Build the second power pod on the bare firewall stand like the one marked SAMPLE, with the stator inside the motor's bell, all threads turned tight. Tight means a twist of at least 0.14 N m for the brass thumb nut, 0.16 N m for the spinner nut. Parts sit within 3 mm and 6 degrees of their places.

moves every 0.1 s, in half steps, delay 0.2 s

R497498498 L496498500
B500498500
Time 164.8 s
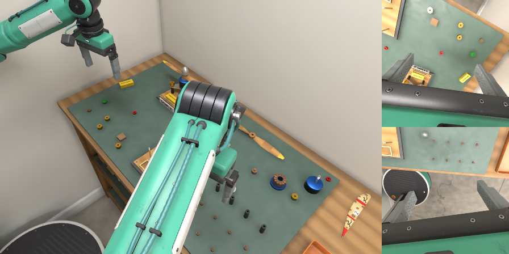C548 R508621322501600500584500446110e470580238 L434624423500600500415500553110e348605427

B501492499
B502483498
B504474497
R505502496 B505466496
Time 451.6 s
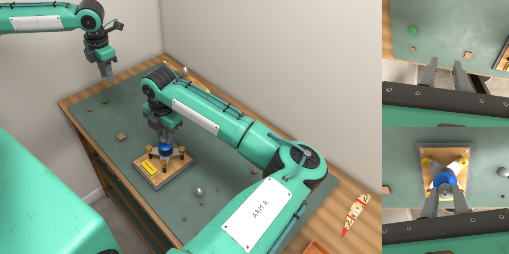C548 R483659383500600500579500439025e554612323 L431640434501600500570500428029e340585416

hold
R501508498
R501518498
R501522498
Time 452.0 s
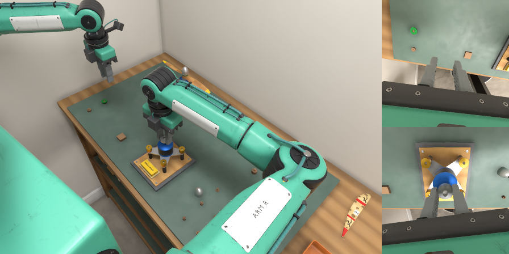C548 R483659382500600500579500439025e554612323 L431640434501600500570500428029e340585416

R499516497
R500510496
R500506496500500500512
R501504498
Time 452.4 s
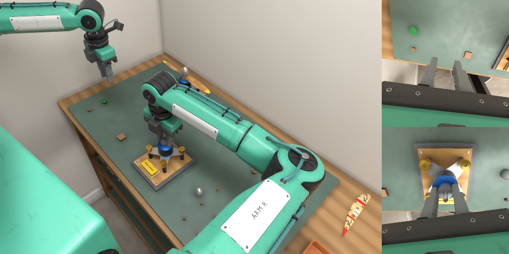C548 R483663383500600500579500439025e554614323 L431640434501600500570500428029e340585416

hold
hold
hold
hold
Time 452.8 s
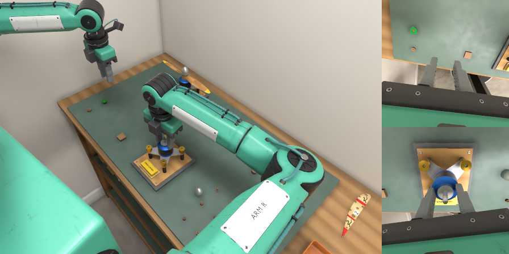C548 R483664383500600500579500439037e554615323 L431640434501600500570500428029e340585416

R502478496
R502452496500498500500e503472504
R504424500500492500500e504454506
R513412502500484500500
R540422513500474500500
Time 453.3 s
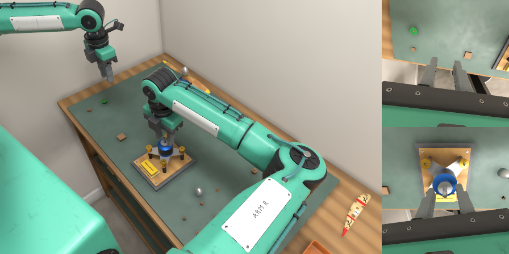C548 R484656383500600500580500441037e554609323 L431640434500600500570500428029e340585416

R571446523500466500500
R592478529500458500500
R601504531500456500500
R600522533500454500500
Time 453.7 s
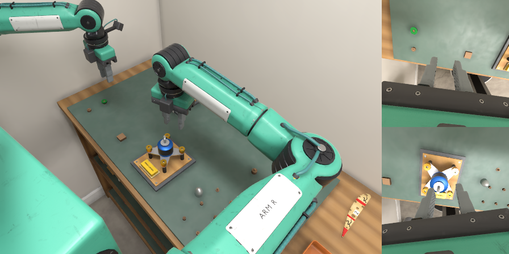C548 R496644387500600500592500461037e559603320 L431640434501600500570500428029e340585416

R595530533502454501500
R593536532502454501500e513510482
R592542529501454498500e510510485
R592546529501454498500e506508492
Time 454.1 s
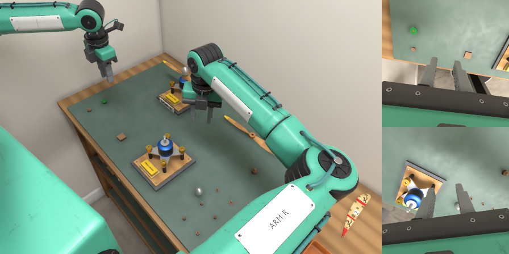C548 R516650395499600500600501492037e563605315 L431640434501600500570500428029e340585416

R590548530503454499500
R588548529503454499500
R586550529500454500500
R586554529500454500500
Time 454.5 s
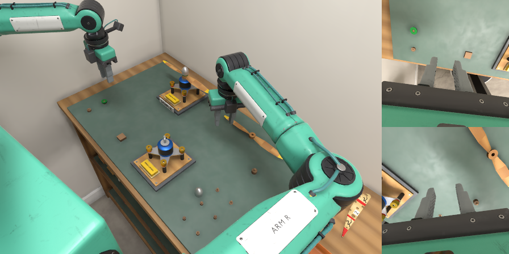C548 R535660402499600500597501525037e564607313 L431640434501600500570500428029e340586416

R584556528501454498500
R581558526503458499500
R575558525503464499500
R556548518501472498500
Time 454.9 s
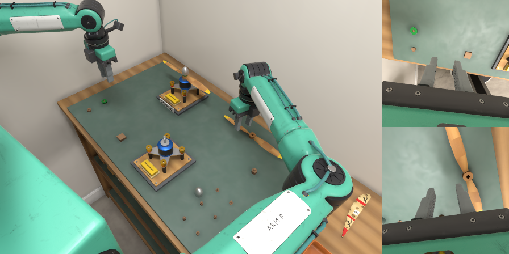C548 R553672408499600500584501554037e561612315 L431640434501600500570500428029e340586416

R537534511501482498500
R515518505501490498500
Re490498511
R499498497502500501500
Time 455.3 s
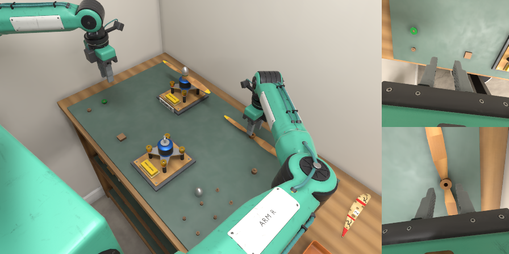C548 R562680411500600500575500566037e558615318 L431640434501600500570500428029e340586416

hold
hold
R499512497
R500524496
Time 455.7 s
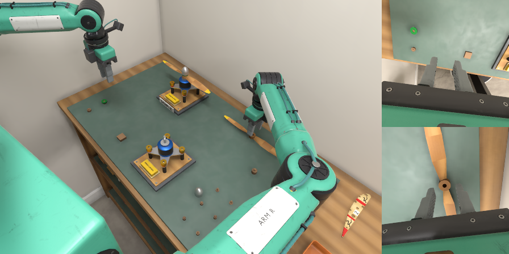C548 R562680411499600500575500566037e558614318 L431640434501600500570500428029e340585416

R498532495500498500500
R500528496
R500522496
R500512496
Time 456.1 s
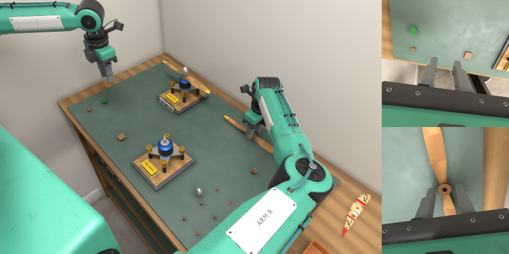C548 R562686411500600500575500567037e557618318 L431640434501600500570500428029e340585416

R499504497
R499500497500500500463
hold
hold
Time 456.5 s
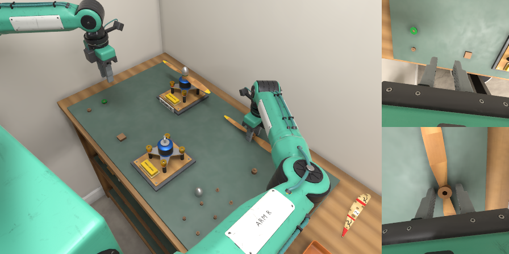C548 R562688411500600500575500567032e557618319 L431640434501600500570500428029e340585416

hold
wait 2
R494488495500508500500
R486476493500518500500
R468460484500530500500
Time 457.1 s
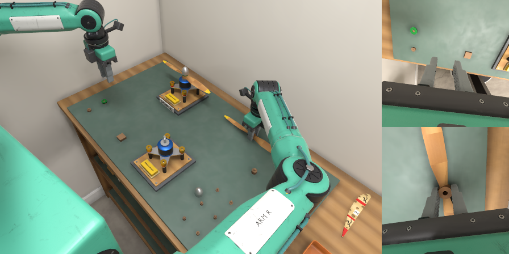C548 R562688411500600500575500566021e557618318 L431640434501600500570500428029e340585416

R449454477500540500500
R430448470500548500500e519480483
R418448467500550500500
R412448466500552500500
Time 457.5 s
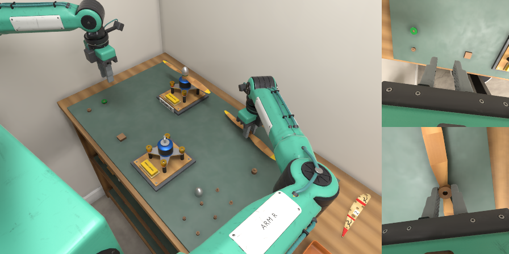C548 R554680408500600500588500547021e561615314 L431640434501600500570500428029e340585416

R410452465499552502500
R408452464499552502500
R407454463499552502500e497492505
R407454463499554502500e496486509
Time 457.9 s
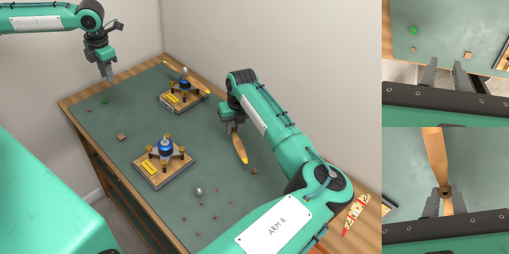C548 R536670401500600501599500512021e563613312 L431640434501600500570500428029e340585416

R406456465499554502500
R406458465500552500500
R407460463500552500500
R407460463499552502500
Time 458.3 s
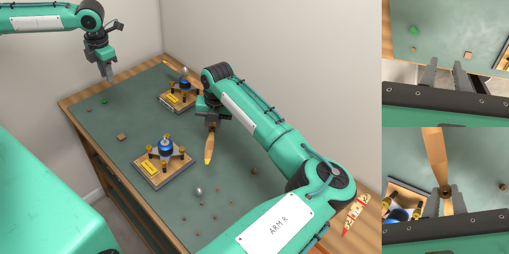C548 R516661395500600500596500474021e562611314 L431640434500600500570500428029e340585416

R405462463499552502500
R407464463500548500500
R410470465500542500500e471492533
R429480472500532500500
